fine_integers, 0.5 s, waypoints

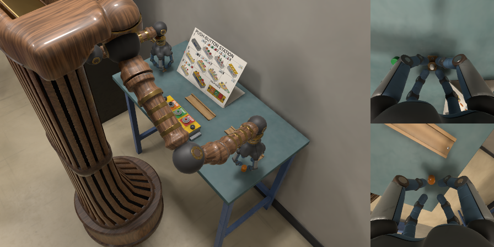R 425 -644 89, 0 0 -100, -41 -91 0, 46, tips 0 -33 179, 33 0 179, 0 33 179, -32 0 179. L 611 207 31, 0 0 -100, 74 67 0, 31, tips 0 25 179, 25 0 179, 0 -25 179, -26 0 179. Base. Camera -389 -1063 1458, 43 45 -78, 73 -68 1
42544,-64446,8853,-30721,6567,-10,4621,0,-3289,17894,3264,-8,17863,2,3292,17890,-3241,12,17860,61084,20736,3052,12761,28691,67,3055,0,2491,17867,2517,-36,17899,2,-2523,17899,-2553,-7,17887,0,0,0

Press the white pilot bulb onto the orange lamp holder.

42530,-64446,8860,-30723,6567,-12,4651,0,-3302,17902,3302,-7,17878,3,3320,17885,-3272,12,17873,61056,20747,3050,12804,28697,80,1290,0,1520,17872,1504,-36,17913,2,-1512,17914,-1621,-7,17901,-2,-4,0
